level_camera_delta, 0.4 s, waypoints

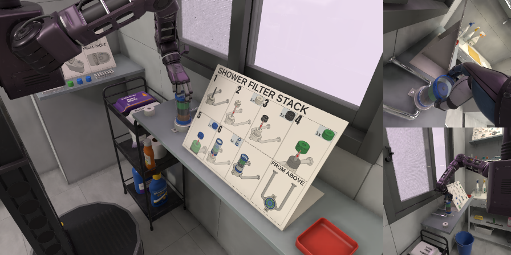R -34 451 829, 0 100 0, 48 0 -88, 54, tips 13 7 105, 20 73 106, 5 73 106, -8 34 55, -18 33 49. Base. Camera 587, 0 58 81, 100 1 0

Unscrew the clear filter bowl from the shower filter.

R500499500500451499483t501517499i499488499m500487498r500500496l501501496 B500500500
